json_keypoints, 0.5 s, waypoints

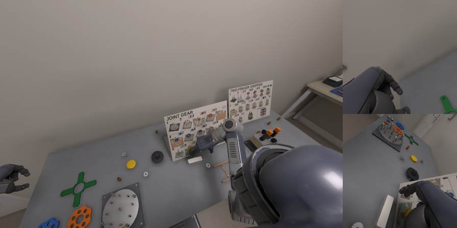R 324 -291 101, 0 0 -100, 20 98 0, 96, tips 15 -12 123, 23 105 125, 6 106 126, -10 40 66, -21 39 60. L 405 440 252, 17 3 -99, -97 -17 -17, 14, tips 15 -26 124, 15 -68 125, 7 -43 74, -10 -40 66, -22 -39 59. Base. Head -20 46. Camera 108 -27 726, 65 -24 -72, -34 -94 0
{"right": {"points": [324.0, -290.8, 221.1, 312.3, -347.8, 101.2, 335.9, -234.2, 101.0], "thumb": [14.6, -12.4, 122.9], "index": [23.4, 105.0, 124.6], "middle": [6.1, 106.1, 125.5], "ring": [-9.8, 39.9, 66.1], "little": [-21.5, 38.8, 59.6]}, "left": {"points": [385.0, 435.8, 370.4, 388.3, 436.6, 249.2, 421.5, 442.6, 255.0], "thumb": [15.1, -26.1, 124.2], "index": [15.0, -67.5, 125.3], "middle": [6.6, -43.0, 74.1], "ring": [-10.1, -40.1, 65.7], "little": [-21.5, -38.7, 59.4]}, "base": [0.0, 0.0, 0.000], "head": [-0.350, 0.800]}

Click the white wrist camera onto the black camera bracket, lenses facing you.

{"right": {"points": [328.3, -260.8, 172.1, 322.4, -318.0, 51.8, 334.2, -202.6, 52.3], "thumb": [14.7, -12.5, 123.0], "index": [23.0, 105.8, 124.3], "middle": [6.3, 105.8, 125.5], "ring": [-9.8, 40.0, 66.1], "little": [-21.3, 38.8, 59.7]}, "left": {"points": [384.9, 435.7, 370.4, 388.2, 436.5, 249.2, 421.6, 442.5, 255.0], "thumb": [15.2, -25.9, 124.2], "index": [14.6, -67.1, 125.1], "middle": [6.6, -43.2, 74.3], "ring": [-10.2, -40.2, 65.5], "little": [-21.3, -38.6, 59.4]}}
